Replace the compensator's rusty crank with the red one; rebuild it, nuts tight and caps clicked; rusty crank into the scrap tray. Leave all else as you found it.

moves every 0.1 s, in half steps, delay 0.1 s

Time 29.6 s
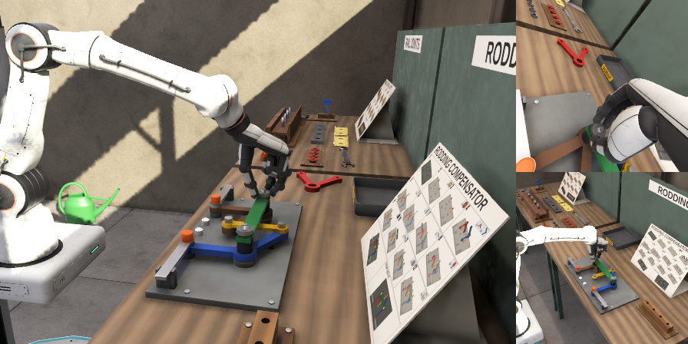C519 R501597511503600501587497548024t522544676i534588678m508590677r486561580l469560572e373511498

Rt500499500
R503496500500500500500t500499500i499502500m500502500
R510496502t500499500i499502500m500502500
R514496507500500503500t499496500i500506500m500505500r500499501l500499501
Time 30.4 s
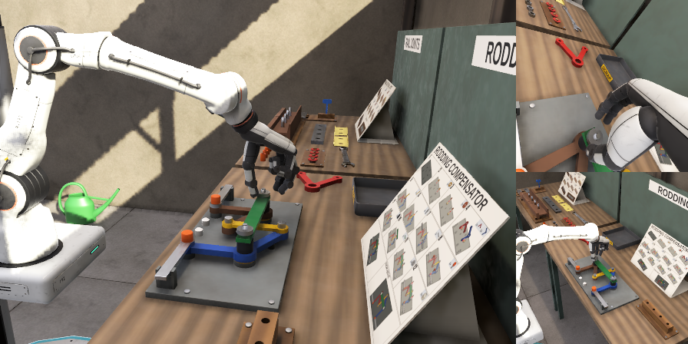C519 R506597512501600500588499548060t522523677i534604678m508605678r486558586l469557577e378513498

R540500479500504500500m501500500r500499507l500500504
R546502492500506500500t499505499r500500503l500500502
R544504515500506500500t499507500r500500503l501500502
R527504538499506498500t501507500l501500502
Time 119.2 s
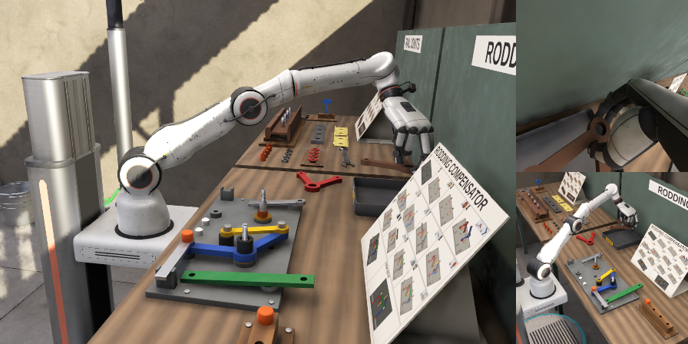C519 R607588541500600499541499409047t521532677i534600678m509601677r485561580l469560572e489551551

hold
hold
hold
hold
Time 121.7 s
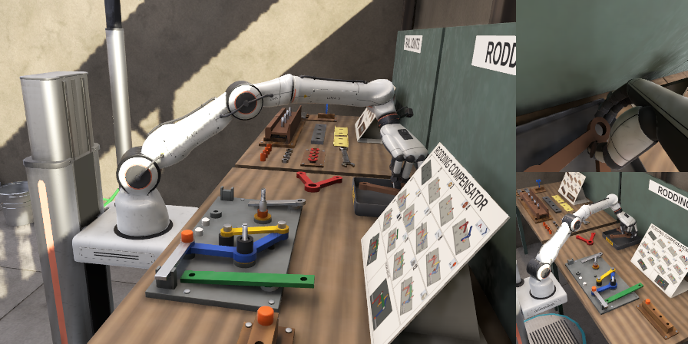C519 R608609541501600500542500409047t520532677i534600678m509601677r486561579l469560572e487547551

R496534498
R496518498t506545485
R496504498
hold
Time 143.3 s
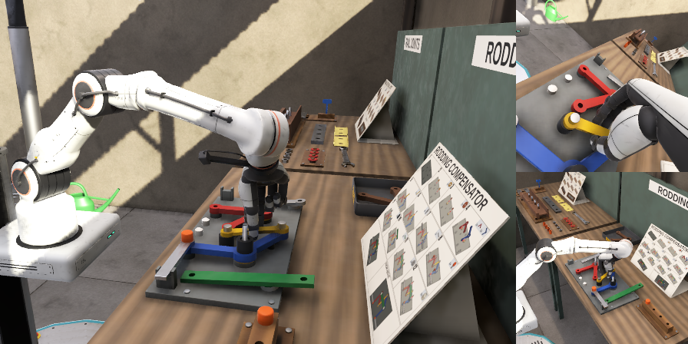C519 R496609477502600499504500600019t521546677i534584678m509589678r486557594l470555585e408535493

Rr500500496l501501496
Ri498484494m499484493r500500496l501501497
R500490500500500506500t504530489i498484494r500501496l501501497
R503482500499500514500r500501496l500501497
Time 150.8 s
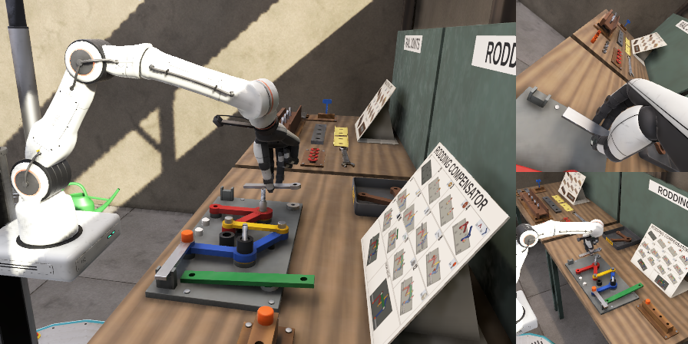C519 R508601533510599498535498593018t521546676i534585678m509586677r486558582l469558574e396519517

R467496499503536500500r499502498l500501499
R467496499501536502500
R466496500501534502500
R466496500503534500500
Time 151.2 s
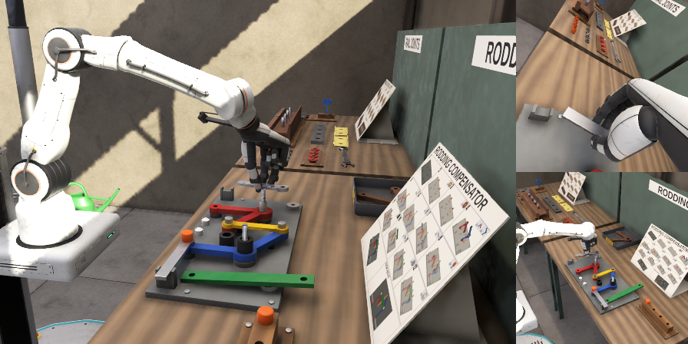C519 R500601534508600498562496578018t521546676i534585678m509586677r486560580l469559572e380512520

R467496499504536502500
R467494499503536503500
R467496499501534502500
R467496499501534502500
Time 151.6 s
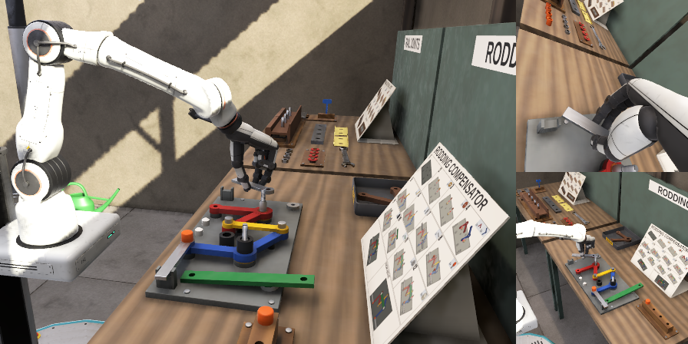C519 R493601533506600499581495558018t521546676i534585678m509586677r486560580l469559572e367509522

R467496499501536502500
R467496499500536503500
R466496500500536503500
R466496500500536503500
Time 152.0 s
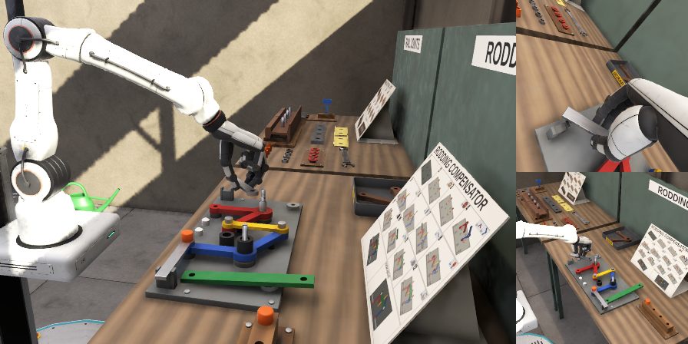C519 R486601533504600499594496533018t521546676i534585678m509586677r486560580l469559572e356507524

R467496499500536503500
R469496500501534504500
R469496500501534504500
R467498499500536503500
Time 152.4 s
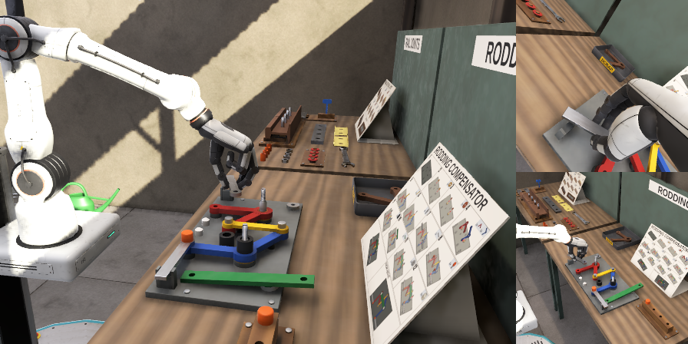C519 R479601533502600500600498506018t521546676i534585678m509586677r486560580l469559572e347507524

R470500499500536503500
R473510499500532503500
R477518498500526503500
R486518499
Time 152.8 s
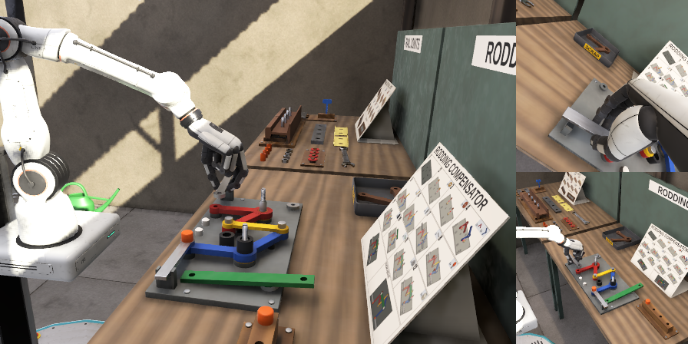C519 R474603533501600500599499484018t521546676i534585678m509586677r486560580l469559572e342507523

R494510500498504501500
hold
hold
hold
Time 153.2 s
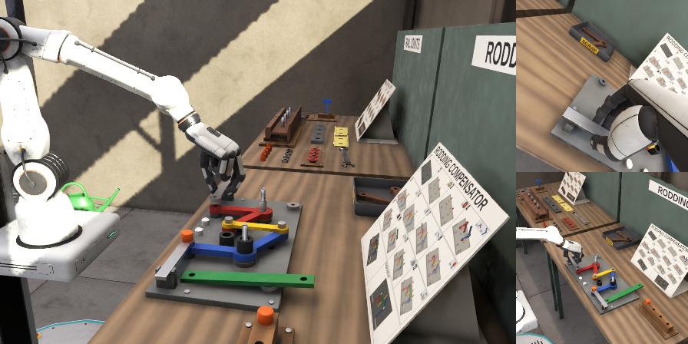C519 R473605533501600500598499480018t521546676i534585678m509586677r486560580l469559572e342507523

R502500499
R506504498501502502500
R505504496501504502500
R502504499
R497502500
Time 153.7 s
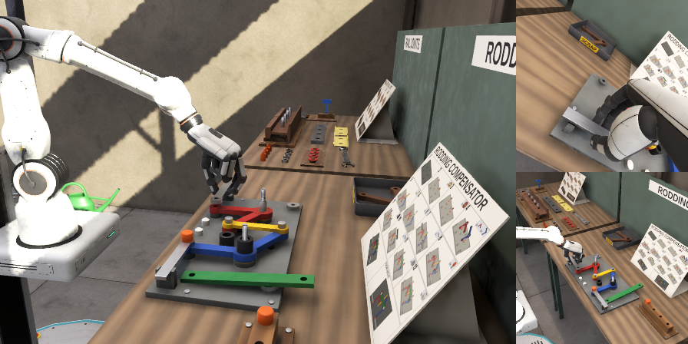C519 R474606533500600500598500479018t521546676i534585678m509586677r486560580l469559572e344507523

R497502500500496500500
R497504500
R499504498500500500500
R499506498499502498500
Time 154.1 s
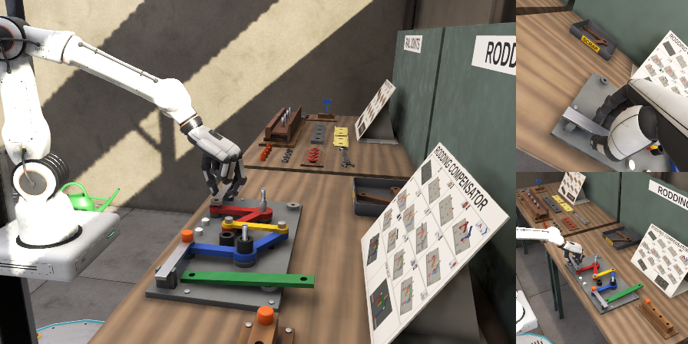C519 R473608533500600500598500480018t521546676i534585678m509586677r486560580l469559572e344507523

R499506498
hold
R499500498
hold
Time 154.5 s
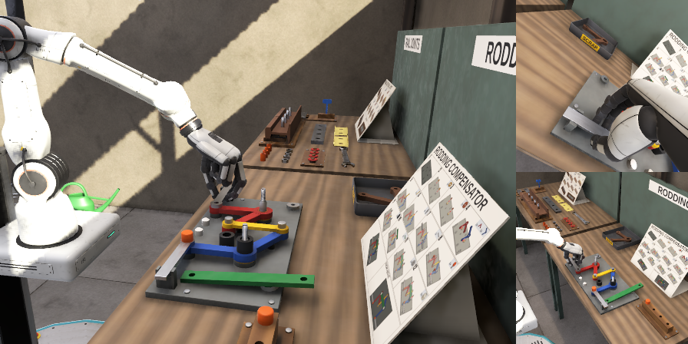C519 R474609533500600500598500480018t521546676i534585678m509586677r486560580l469559572e345507523

hold
Rt502516496i498492498m500494498
Rt501500500i500500501m500499500
R499498498t500499500i500501500m500501500
R499494498t500499500i500501500m500501500
R500468500t500499499i500502499m500502499
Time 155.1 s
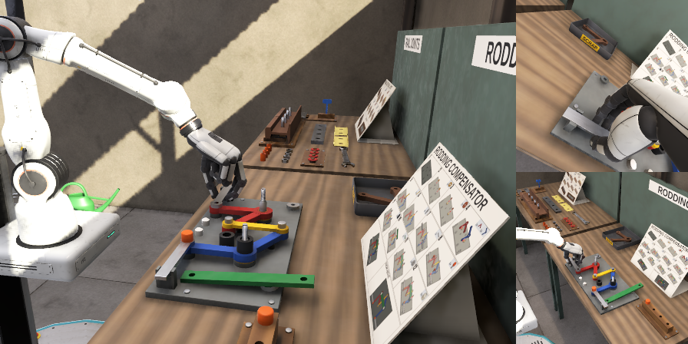C519 R474609533500600500598500480022t521544677i534586679m509587678r486560580l469559572e345507523

R500438497t500498499i500503499m500503499
R501418486t500493500i500509500m500508500r500500504l501498504
R503418469t500494501i500508500r500498505l500498504
R511438438r501496507l501497508
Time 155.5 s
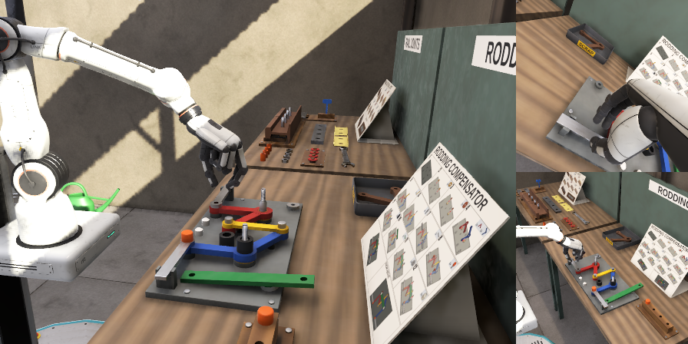C519 R474598532501600500598499479028t521541676i534590678m509591677r486560580l469559573e341508523

R516464410r500498508l500499505
R518486395l501500505
R518496395r500501505l501500502
R519500392r500500503l501500502
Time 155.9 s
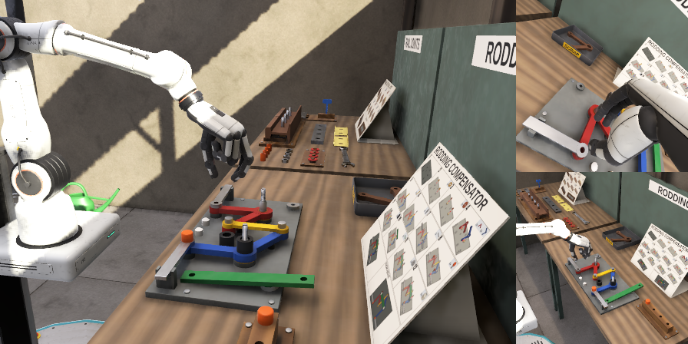C519 R477588514500600500598500480037t521537677i534596678m509596678r486557590l469557581e342507525

R519500392r500500503l500500502
R519500392l500500502
R517500394l500499502
R516500395l501499501
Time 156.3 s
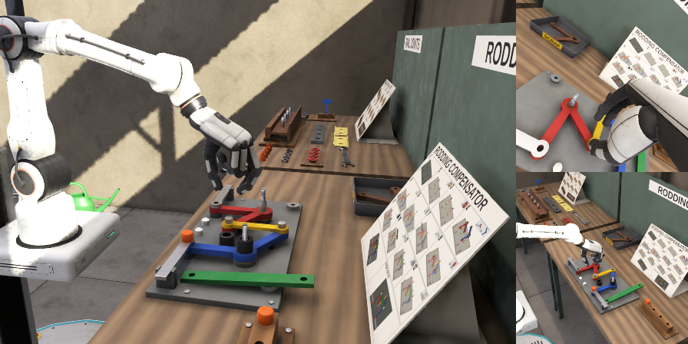C519 R482588491500600501598500480038t521537677i534596678m509596678r486557594l469556583e352507524

R517500394
R520498394
R518498395
R516500395
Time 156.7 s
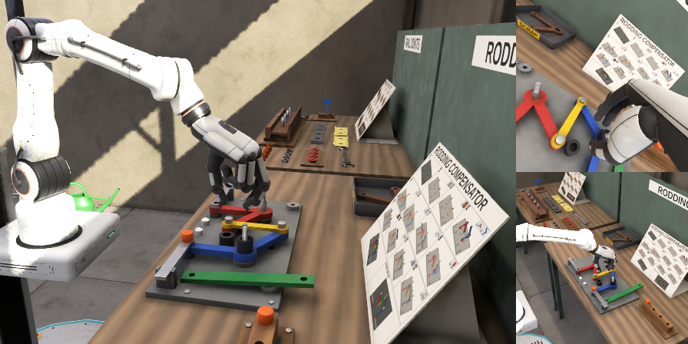C519 R486588468500600500598500480038t521537677i534596678m509596678r486557594l470555584e363508517

R516500395499500498500
R518498395
R518498395
R518498395
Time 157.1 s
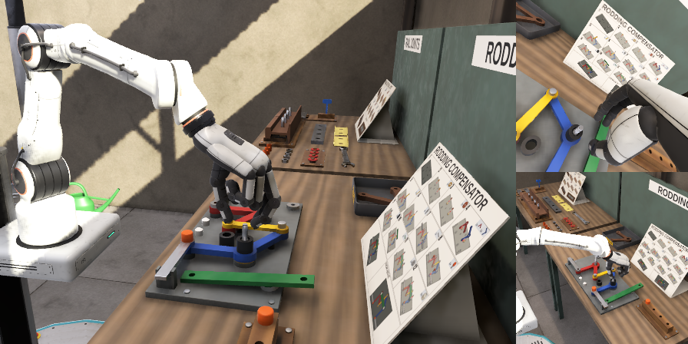C519 R490588445500600501598500480038t521537677i534596678m509596678r486557594l470555584e375512506

R517498394
R517498394
R518500395
R517500396
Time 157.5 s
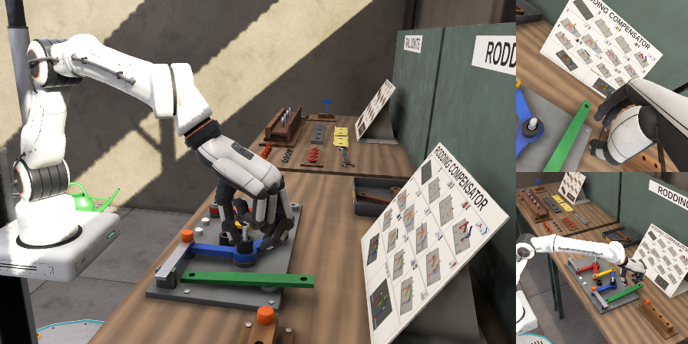C519 R495588421500600501598501480038t521537677i534596678m509596678r486557594l470555584e386521492

R517504399
R514522412
R511542430496498498500
R507548462
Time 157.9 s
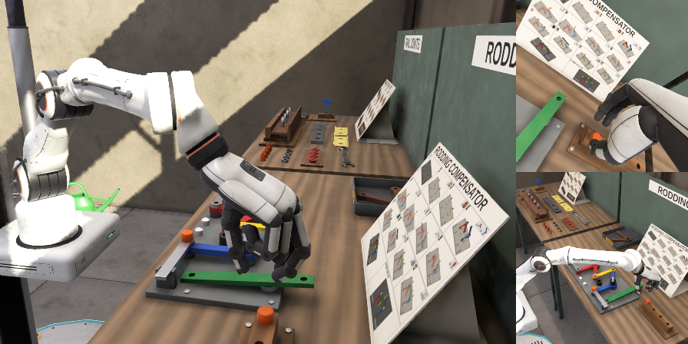C519 R499590399499600500598501480038t521537677i534596678m509596678r486557594l470555584e396536475

R502538490
R500520503499502498500
hold
hold
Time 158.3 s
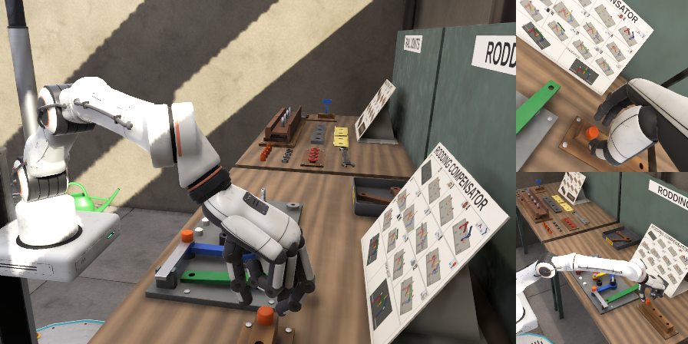C519 R500599394500600500598500481038t521537677i534596678m509596678r486557594l470555584e397541472

hold
hold
R498496504
hold
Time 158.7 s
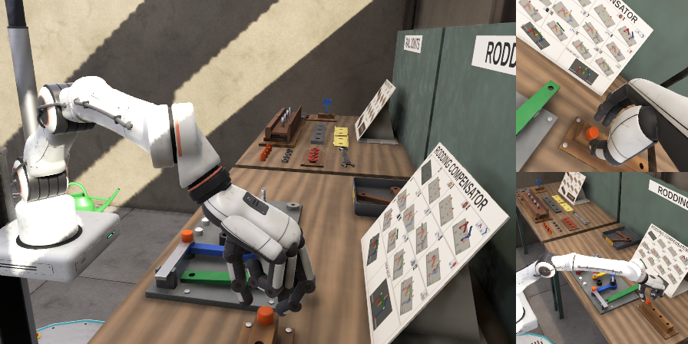C519 R500599394500600500598500481038t521537677i534596678m509596678r486557594l470555584e397540472

hold
R500498503
hold
hold
R497514503t501506500i500495500m500495500
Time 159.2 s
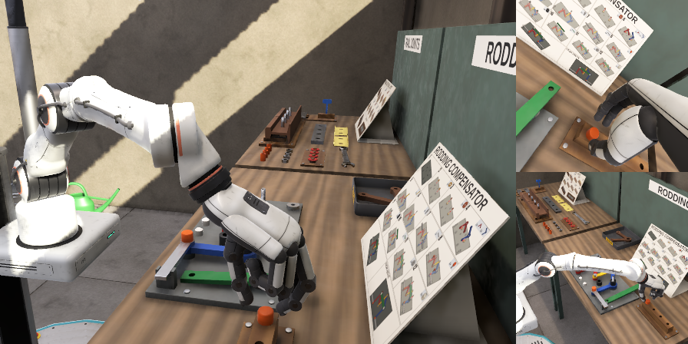C519 R500599394500600500598500481038t521537677i534596678m509596678r486557594l470555584e397540472

R497528503
R498528501t500506500i500495500m500495500
R500512503t500505500i500495500m500495500
Rt500505500i500495500m500495500
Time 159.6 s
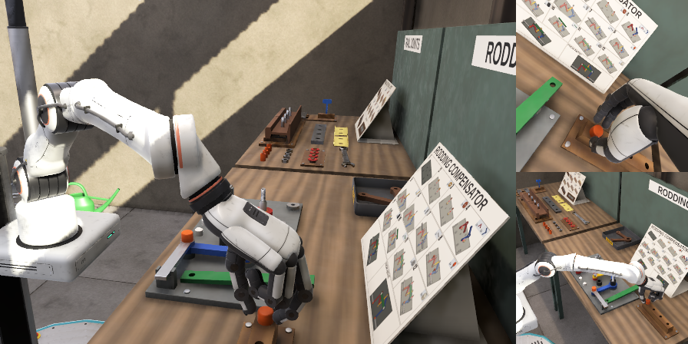C519 R500604394500600500598500481027t522543677i534591678m509591678r486557594l470555584e397540472

R498498501t500505500i500495500m500495500
Rt500506500i500495500m500495500
R498498501t500500499i500495500m500500499
Rt500506498i499498499m500498499r500500499
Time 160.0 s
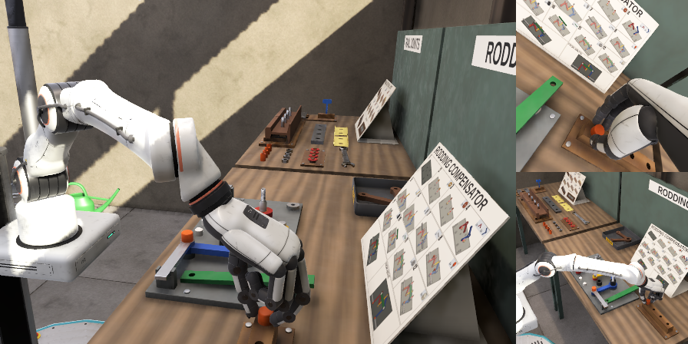C519 R500604394500600500598500481018t522547678i534585678m509586678r486557594l470555584e397540472

Rt501513496i499496498m500495498r500500496l500501497
Rt501516496i499496498m500494498l501500496
R498494501i499494498r500500496l501501496
R498484501m500493497r500500496l501501496
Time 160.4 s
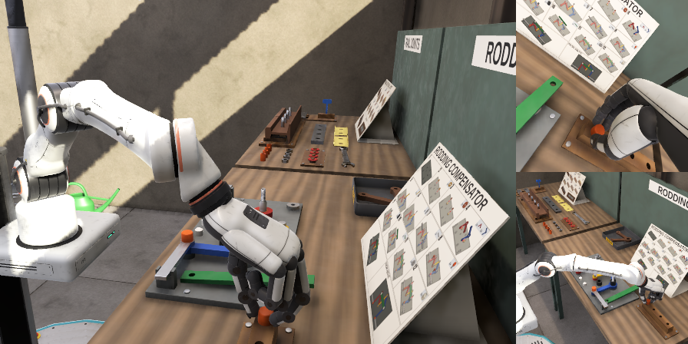C519 R500604394500600500598500481016t522548677i534585678m509586678r486557591l470556581e397540472

R497470503t501513496r500500496
R498460504r500501496l500501497
R500454503r500501496l500501497
R500454503t501515496i498493498m499492497r500501496l500501497
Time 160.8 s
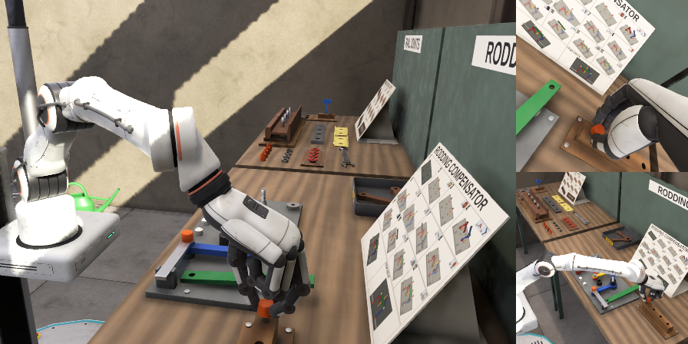C519 R500599394500600499598500481016t522548677i534585678m509586678r486557586l470557577e397540472

R498454504t501517494i498492497m499491496r499501496l500501497
R495438515t501519494i498491497r499501497l500501497
R492424531r499502498
R486438554m500491496r500502498
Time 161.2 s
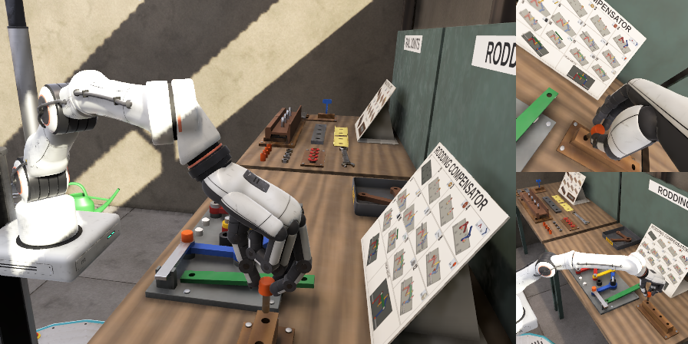C519 R500589396500600500598500481015t522549676i534585678m509586678r486558581l469559574e397540473

R481466576
R477482593r500502499
R475490603
R471496608
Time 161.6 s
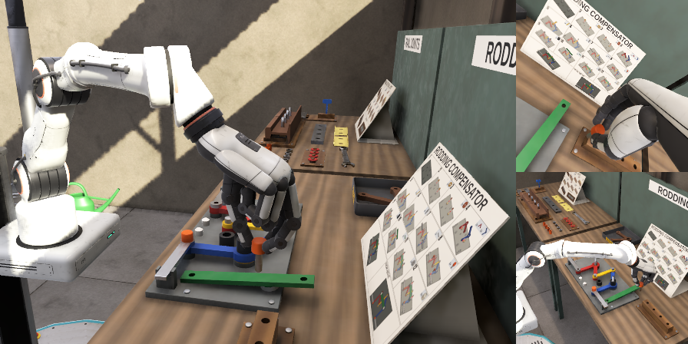C519 R496580411501600499598499481015t522549676i534585678m509586678r486560580l469559572e390526485

R471498608
R473498610
R473496610
R471496608
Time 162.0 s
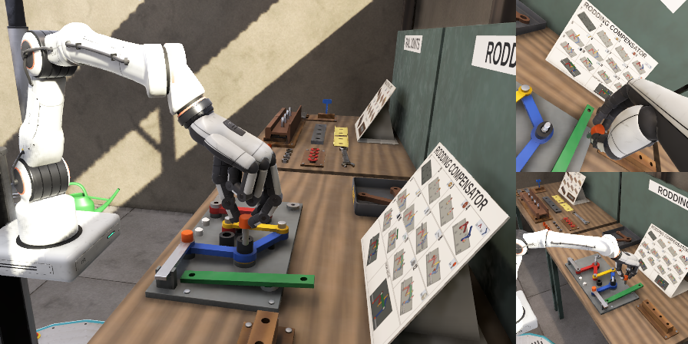C519 R490580434501600499598499480015t522549676i534585678m509586678r486561580l469559572e377514502

R473496607
R474498609
R473498607
R471498608
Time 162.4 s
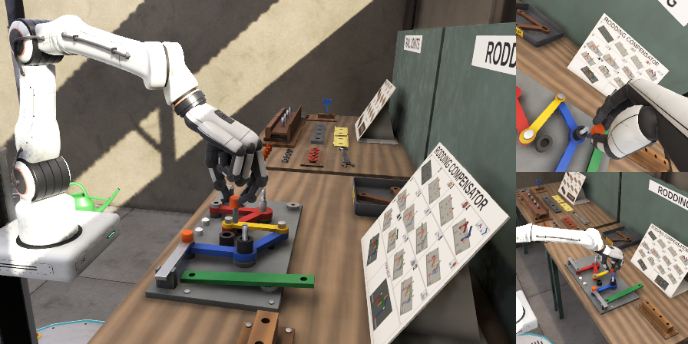C519 R484580461501600499598499480015t522549676i534585678m509586678r486561580l469559572e361508518

R473496607
R474496606
R473498607
R473498604
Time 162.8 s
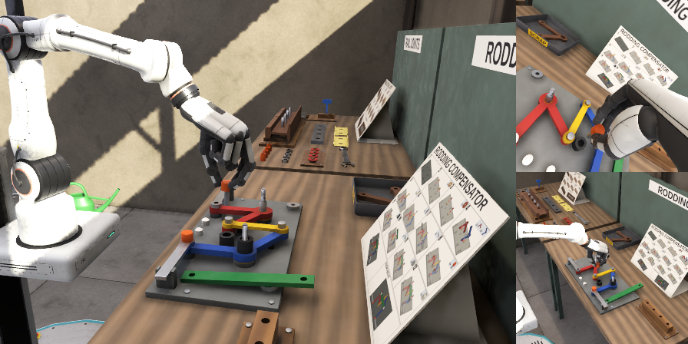C519 R478580481501600499598499480015t522549676i534585678m509586678r486561580l469559572e350507524

R474498606
R475506603
R476518602
R481540579
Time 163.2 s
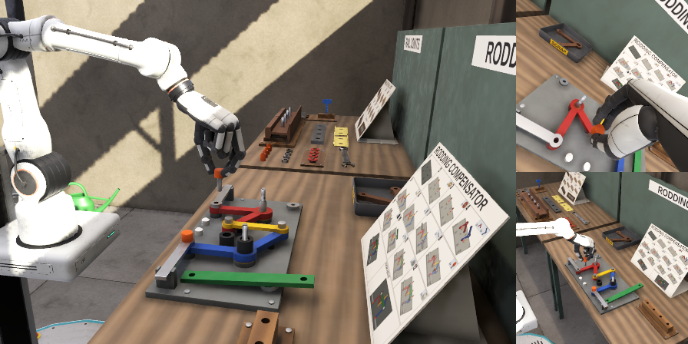C519 R472581505501600499598499480015t522549676i534585678m509586678r486561580l469559572e338508527

R488562547
R494556521
R498530507
R500508500
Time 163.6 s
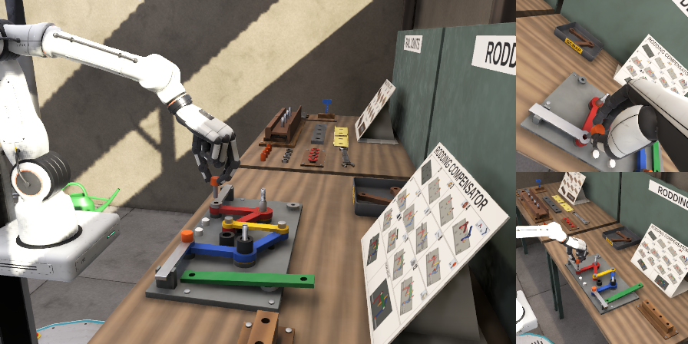C519 R469592517500600499598499480015t522549676i534585678m509586678r486561580l469559572e335509525

hold
R499498498
hold
hold
hold
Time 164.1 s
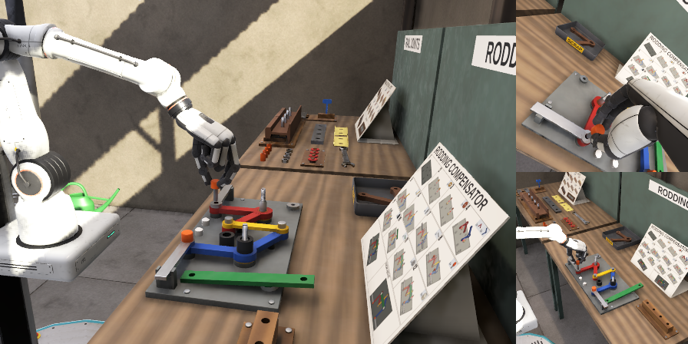C519 R469593517500600500598500481015t522549676i534585678m509586678r486561580l469559572e335509525

hold
R499500496
hold
R500500497
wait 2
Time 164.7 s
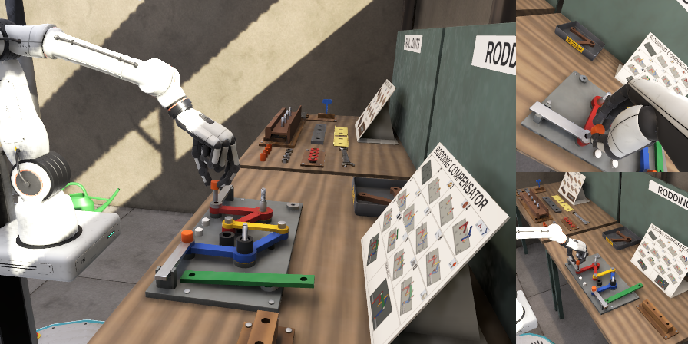C519 R470593516500600500598500481015t522549676i534585678m509586678r486561580l469559572e335508525

R498502501
R498504501
R500508500
R499508498
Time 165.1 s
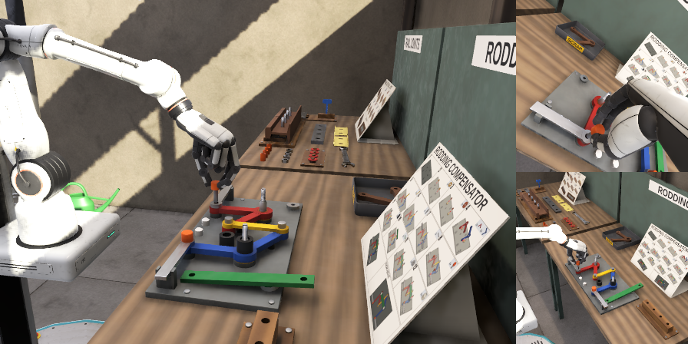C519 R470594517500600500598500481015t522549676i534585678m509586678r486561580l469559572e336508525

R497506500
hold
hold
Rt501517495m499490496
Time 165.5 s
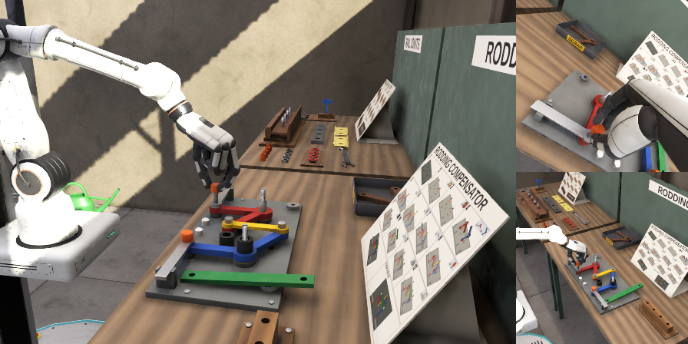C519 R469596517500600500598500481015t522549676i534585678m509586678r486561580l469559572e336508525

hold
R499502498
R497506500
R497510500
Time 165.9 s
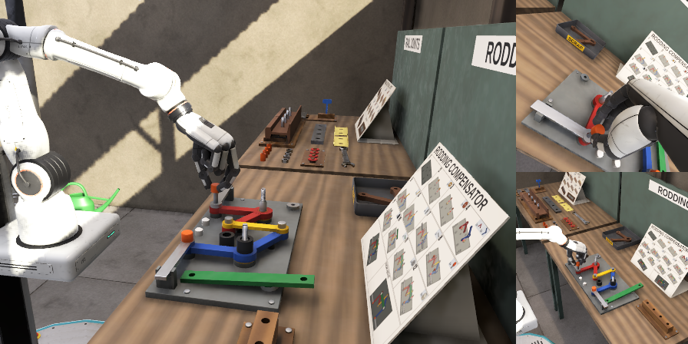C519 R469596517500600500598500481015t522549677i533585678m508585678r486561580l469559572e336508525

R497510500
hold
R499502498
hold
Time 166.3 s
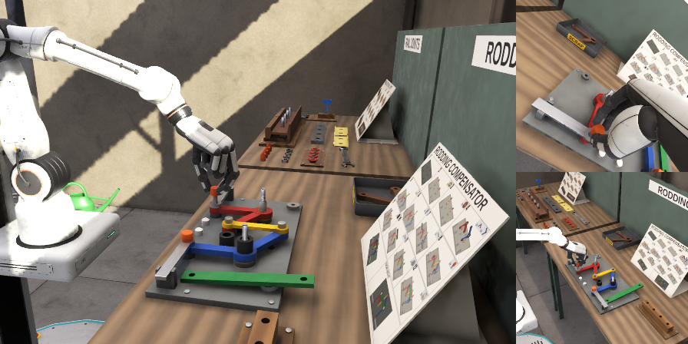C519 R469598517500600500598499481015t522549677i533585678m508585678r486561580l469559572e336508525

hold
R500506500
R498514501
R498518501
R500514500
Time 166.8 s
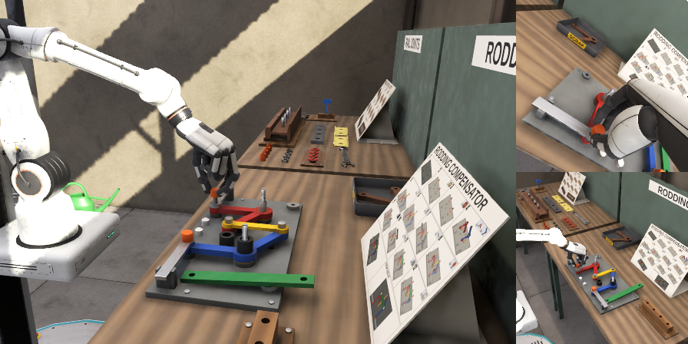C519 R469600517500600500598500481015t522549677i533585678m508585678r486561580l469559572e337508525

R500508500
hold
hold
hold
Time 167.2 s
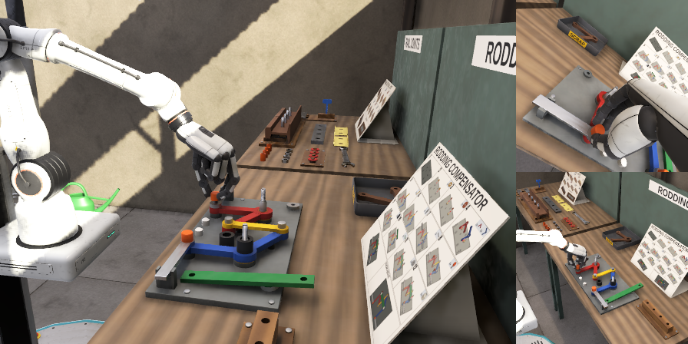C519 R469602517500600500598500481015t522549677i533585678m508585678r486561580l469559572e337508525

R499506498
R499514498
hold
R499502498
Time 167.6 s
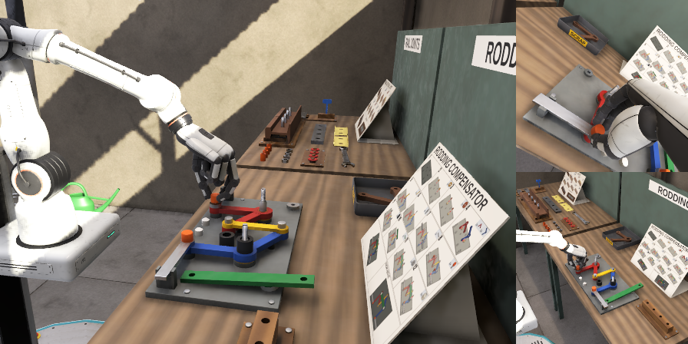C519 R469604517500600500598500481015t522549677i533585678m508585678r486561580l469559572e338508525

hold
hold
R500498500t500509497i499495498m500495498
Rt501500500i500499500m500499500
Rt500499500i500501500m500501500
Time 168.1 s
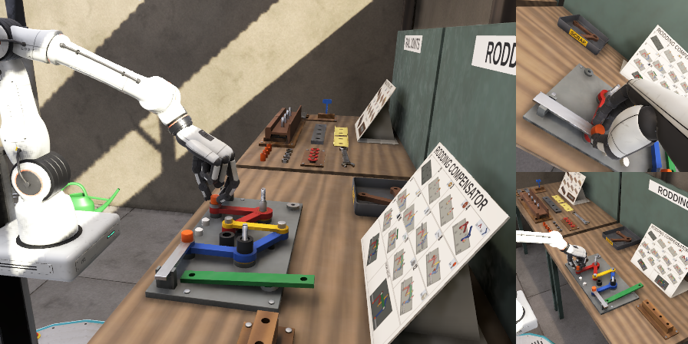C519 R469604517500600500598500481016t521548677i533585678m508585678r486561580l469559572e338508525

R499494498t500499500i500502500m500502500
R499476498t500499500i500503500m500503500
R502458493t500498500i500503500m500503500
R507462462t500492500i500508500m500508500r500497504l500500503
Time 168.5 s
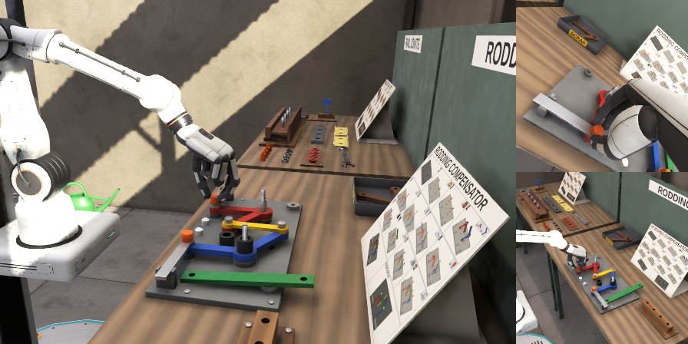C519 R469602517501600500598499481020t522546677i534587678m508588678r486561580l469559572e337508525

R516478426t500487500i500512500m500512500r500496505l500498505
R521490404m501509500r500498509l501496506
R523496397r500499506l501498507
R523500394
